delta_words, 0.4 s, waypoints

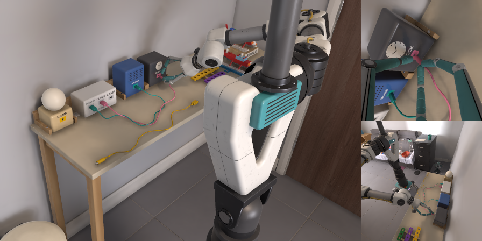R -2 783 1399, -58 65 48, 51 76 -41, 13, tips 0 -27 200, 5 2 199, -6 1 199. Base. Camera 831, 5 58 81, 100 -8 0

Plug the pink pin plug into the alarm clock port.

R left 14 up 6 away 12 tipaway 3 tipleft 4 close 1i491496496m510497496 B500500500
